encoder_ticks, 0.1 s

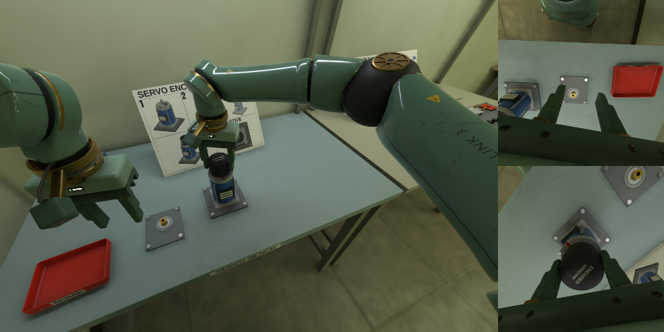R joints 109 5 -106 68 -103 98 -132, 543 -9 1006, -1 0 -100, 32 95 0, 58. L joints 110 47 -90 126 139 -113 116, 380 174 1058, 0 -1 -100, 0 100 -1, 48. Torso joints 316. Base. Camera 154 -16 1357, 72 -14 -69, -19 -98 0
3292,2107,846,2818,878,3162,549,58,3304,2588,1029,3481,3635,763,3368,48,316,0,0,2048

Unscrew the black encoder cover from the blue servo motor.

3303,2099,832,2805,895,3160,303,45,3304,2588,1029,3482,3634,763,3368,48,316,0,0,2048
